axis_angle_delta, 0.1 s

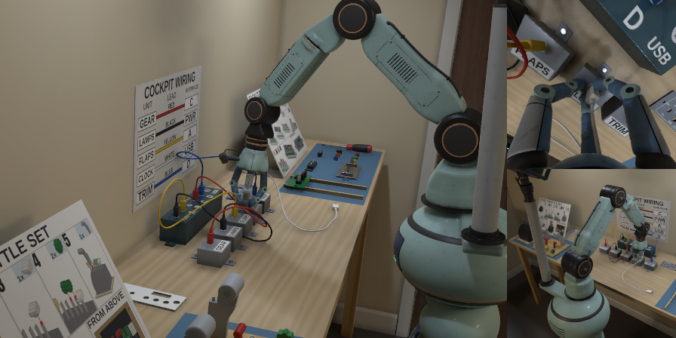R 517 -30 52, 7 13 -99, 21 -97 -12, 18, tips 0 -22 147, 15 2 145, -12 -3 143. Base. Camera 95 1558 636, 24 -93 -29, -96 -27 7

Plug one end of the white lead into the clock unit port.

position: 0.0 0.0 -0.8; rotation: -0.54 0.84 -0.04 0.4; gripper: 0.3; thumb: 0.0 -0.1 0.0; index: -1.6 0.0 -0.6; middle: 1.3 0.5 -0.3
base: 0.0 0.0 0.0
